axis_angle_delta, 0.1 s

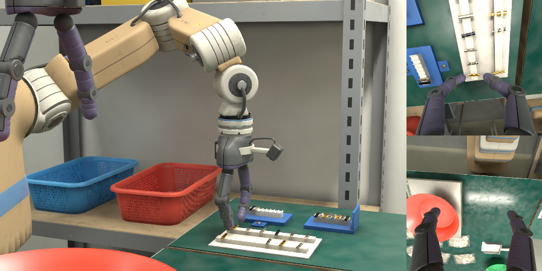R 379 -153 275, 0 0 -100, 0 100 0, 126, tips 0 -74 146, 0 74 147. L 401 352 31, 0 0 -100, -11 -99 0, 33, tips 0 25 146, 0 -24 147. Base. Camera 742 -669 355, -36 92 -16, 93 36 -1

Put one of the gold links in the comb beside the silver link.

right position: 0.0 0.0 0.0
left position: 0.0 0.0 -0.9; gripper: 3.2; thumb: 0.0 -0.2 0.0; index: 0.0 0.2 0.0
base: 0.0 0.0 0.0
